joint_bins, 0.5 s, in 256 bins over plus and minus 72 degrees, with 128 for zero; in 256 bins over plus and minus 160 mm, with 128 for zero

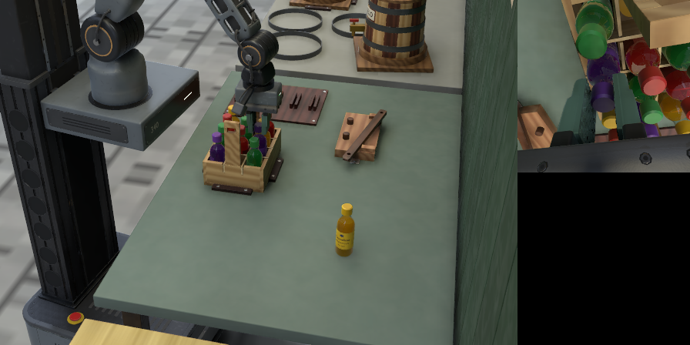R joints 3 22 121 0 37 -103, 442 -20 136, 0 0 -100, -99 -16 0, 20. Torso joints 529. Base. Camera 1018 -1358 993, -33 76 -56, 92 39 -1

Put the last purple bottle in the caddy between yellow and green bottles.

128 131 128 128 125 128 95 128 128 128 128
